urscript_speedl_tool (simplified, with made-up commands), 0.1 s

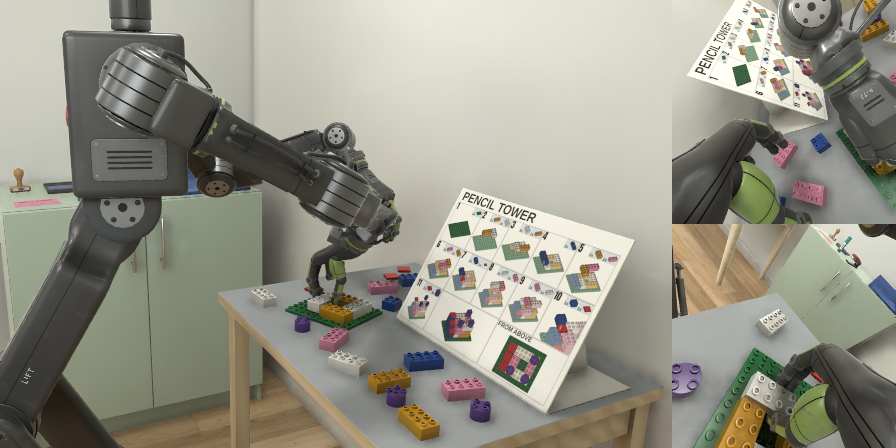R -6 517 1349, -2 100 0, -76 -2 65, 26, tips 15 27 124, 24 67 125, 6 68 125, -10 43 56, -22 42 51. L 87 404 1458, 1 100 0, -78 1 63, 79, tips 15 0 124, 24 -93 125, 6 -94 125, -10 -40 66, -22 -39 60. Base. Camera 549, 1 26 97, 100 -3 0

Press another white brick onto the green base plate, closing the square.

right: speedl(in_tool([0.004, -0.002, 0.002, 0.00, 0.00, 0.00]), a=5)
right: rq_move(226)
right: set_thumb([0.000, 0.000, 0.000])
right: set_index([0.000, 0.000, 0.000])
right: set_middle([0.000, 0.000, 0.000])
right: set_ring([0.000, 0.000, 0.000])
right: set_little([0.000, 0.000, 0.000])
left: speedl(in_tool([0.000, 0.000, 0.000, 0.00, 0.00, 0.00]), a=5)
left: rq_move(46)
left: set_thumb([0.000, 0.000, 0.000])
left: set_index([0.000, 0.000, 0.000])
left: set_middle([0.000, 0.000, 0.000])
left: set_ring([0.000, 0.000, 0.000])
left: set_little([0.000, 0.000, 0.000])
set_base([0.000, 0.000, 0.00])
